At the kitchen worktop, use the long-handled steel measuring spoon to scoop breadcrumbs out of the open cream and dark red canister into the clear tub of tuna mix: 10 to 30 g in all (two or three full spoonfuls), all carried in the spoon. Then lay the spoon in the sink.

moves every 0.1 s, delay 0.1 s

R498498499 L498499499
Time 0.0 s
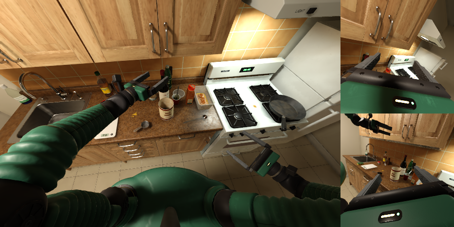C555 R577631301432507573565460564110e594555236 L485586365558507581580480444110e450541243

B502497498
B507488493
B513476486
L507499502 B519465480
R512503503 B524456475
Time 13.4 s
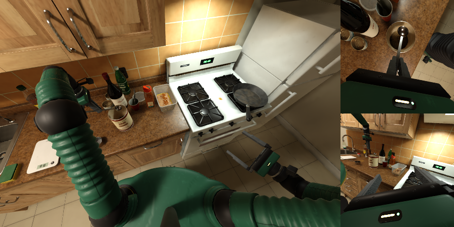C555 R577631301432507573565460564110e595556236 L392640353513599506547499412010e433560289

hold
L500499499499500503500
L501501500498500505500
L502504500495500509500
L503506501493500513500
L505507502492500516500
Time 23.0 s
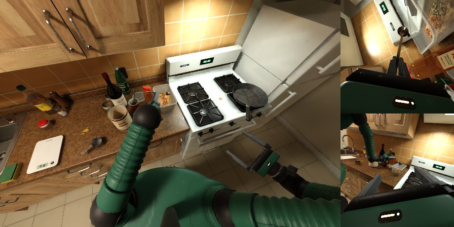C555 R577631301432507573565460564110e594555236 L476648399519493598435574517010e480582303

hold
L498498499
L497498499
hold
hold
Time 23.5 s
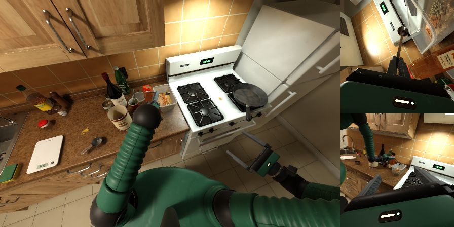C555 R577631301432507573565460564110e594555236 L475648399519493598435574517010e480582303

hold
hold
hold
hold
hold
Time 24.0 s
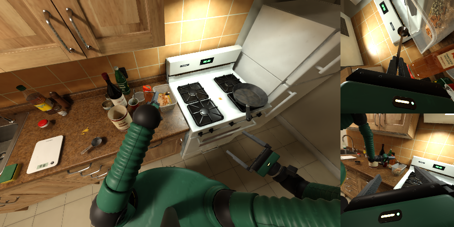C555 R577631301432507573565460564110e594555236 L475648399519493598435574517010e479582303

hold
hold
hold
hold
hold
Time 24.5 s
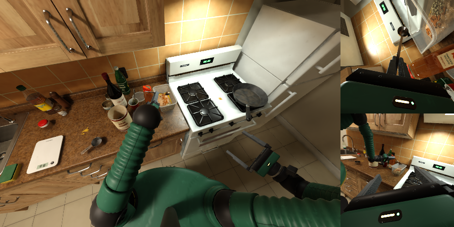C555 R577631301432507573565460564110e594555236 L475648399519493598435574517010e479582303

hold
hold
hold
L498498498498498498500
L498497497495497495500
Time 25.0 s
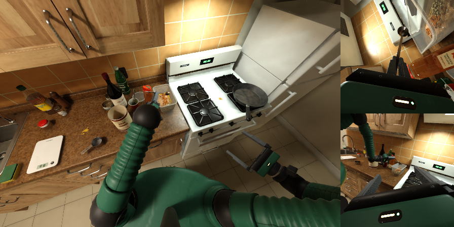C555 R577631301432507573565460564110e594555236 L475648399519493598435574517010e479582303

L498495496490495490500
L497494494486492485500
L496493491482490481500
L496493490479489479500
L497494489478488479500
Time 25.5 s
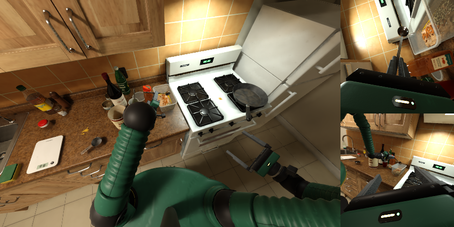C555 R577631301432507573565460564110e594555236 L474646396506514599456589490010e474564291

L498494488478488479500
L500494487479488478500
L500494486479488478500
L498495485479489480500
L494494485480491482500
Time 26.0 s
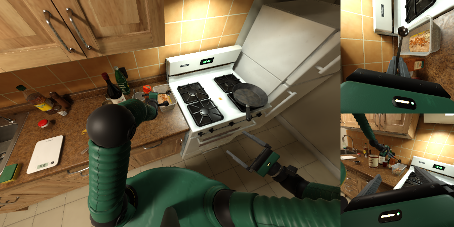C555 R577631301432507573565460564110e594555236 L474644391498548588495588452010e468553279

L480494482483492487500
L464494479484494491500
L450492477484495494500
L441490475483495495500
L439488474482494495500
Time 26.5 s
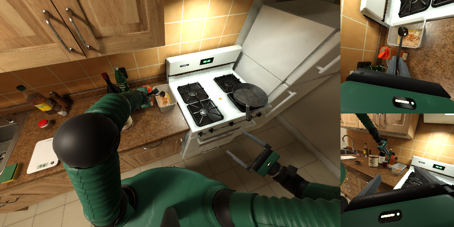C555 R577631301432507573565460564110e594555236 L461640381501573568521566428010e463547269

L438488474482494495500
L438488475483494496500
L437490475483494496500
L437493475482494496500
L437497475482495496500
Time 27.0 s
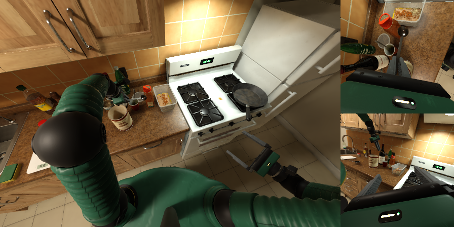C555 R577631301432507573565460564110e594555236 L430634368503590543535539415010e457547271

L437503475483495496500
L439509476483495495500
L447513479485495496500
L457514482488496497500
L470511487492497498500
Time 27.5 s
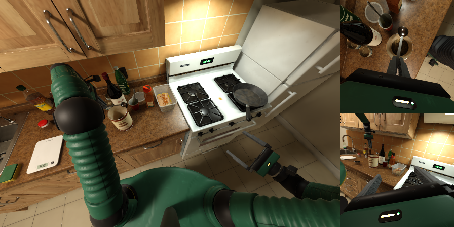C555 R577631301432507573565460564110e594555236 L400636356509599513545508411010e445558289

L482507491496498499500
L492503495498499500500
hold
hold
hold
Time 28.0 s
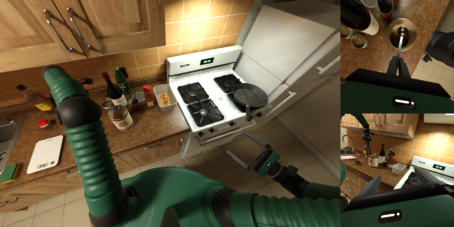C555 R578631301432507573565460564110e595555236 L391640353511599505548499412010e439564295

hold
hold
hold
L501498499
hold
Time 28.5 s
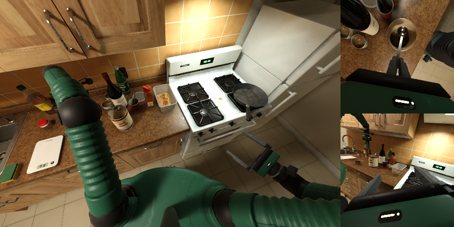C555 R577631301432507573565460564110e595555236 L391640353511599505548499412010e439564295

hold
hold
L500500499499500502500
L501502499498500505500
L504504500496500509500
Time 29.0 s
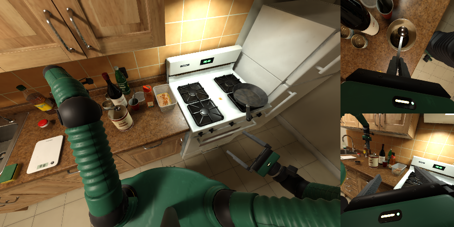C555 R577631301432507573565460564110e595555236 L391640353510599505548499412010e440563295

L507505502493500513500
L509508503492500516500
L509509504491500517500
L510510504491500517500
L510511504491500517500
